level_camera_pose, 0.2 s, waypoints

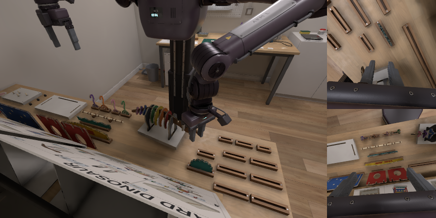R -396 162 620, 0 100 0, 90 0 -43, 110. L 100 428 359, 0 100 0, -85 0 -52, 28. Base. Camera 586, -3 64 77, 100 5 0
R401540405500600500590500457110 L525607340500600500415500448028 B500500500

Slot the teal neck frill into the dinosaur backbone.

L526610337500600500424500435028
